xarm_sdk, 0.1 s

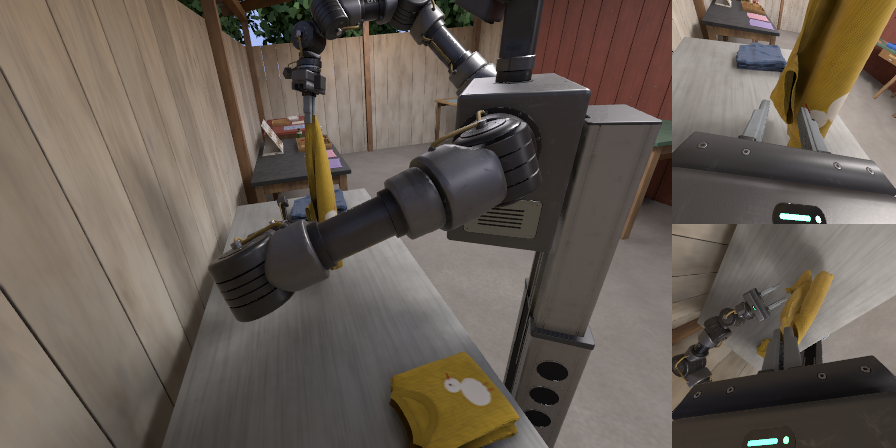R 551 -72 547, 0 25 -97, 0 -97 -25, 3. L 558 17 250, 22 -92 -31, -97 -23 0, 39. Base. Camera 81 746 680, 41 -79 -45, -91 -41 -9
right.set_servo_cartesian([550.9, -71.6, 547.0, -165.6, 0.0, -0.1])
right.set_gripper_position(20)
left.set_servo_cartesian([557.7, 16.8, 250.3, -179.5, -71.7, -77.4])
left.set_gripper_position(305)
base.move(0.0, 0.0, 0.0)

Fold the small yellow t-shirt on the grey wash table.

right.set_servo_cartesian([550.9, -71.5, 547.1, -165.6, 0.0, 0.0])
right.set_gripper_position(2)
left.set_servo_cartesian([560.6, 1.8, 245.1, -179.4, -71.6, -77.4])
